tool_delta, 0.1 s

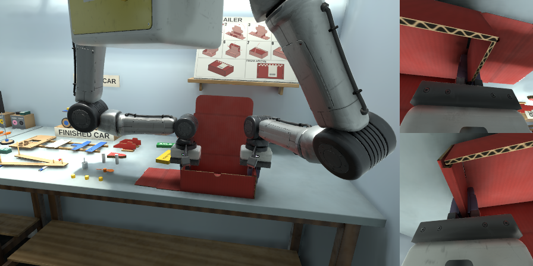R 187 360 732, -2 100 0, -99 -2 14, 9. L -36 375 765, 0 100 1, -99 0 14, 3. Base. Camera 395, 1 28 96, 100 -4 0

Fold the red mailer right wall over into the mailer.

R500501496496500500491 L500502504500500500497 B500500500
